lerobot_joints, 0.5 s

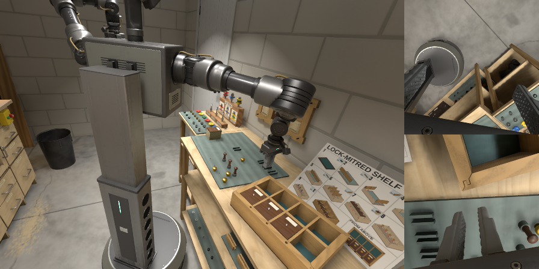R joints 90 117 -117 112 -65 -10 38, 133 -636 993, 0 0 -100, -71 70 0, 17. L joints 156 46 -137 111 -83 41 -151, 423 402 1373, 0 0 -100, 94 -33 0, 110. Torso joints 907. Base. Camera -673 -497 1519, 86 22 -47, 29 -95 8
{"right_j1.pos": 90.2, "right_j2.pos": 116.9, "right_j3.pos": -116.6, "right_j4.pos": 112.4, "right_j5.pos": -65.3, "right_j6.pos": -9.9, "right_j7.pos": 38.1, "right_grip.pos": 16, "left_j1.pos": 156.4, "left_j2.pos": 45.6, "left_j3.pos": -137.4, "left_j4.pos": 110.9, "left_j5.pos": -83.4, "left_j6.pos": 40.9, "left_j7.pos": -150.5, "left_grip.pos": 100, "t1.pos": 907.5, "forward.pos": 0.0, "left.pos": 0.0, "turn_left.pos": 0.0}

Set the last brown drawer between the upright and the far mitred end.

{"right_j1.pos": 91.8, "right_j2.pos": 97.3, "right_j3.pos": -119.5, "right_j4.pos": 116.6, "right_j5.pos": -64.8, "right_j6.pos": -12.1, "right_j7.pos": 64.0, "right_grip.pos": 16, "left_j1.pos": 156.3, "left_j2.pos": 45.8, "left_j3.pos": -137.3, "left_j4.pos": 111.3, "left_j5.pos": -83.1, "left_j6.pos": 40.6, "left_j7.pos": -150.2, "left_grip.pos": 100, "t1.pos": 909.2, "forward.pos": 0.1, "left.pos": 0.0, "turn_left.pos": 0.0}
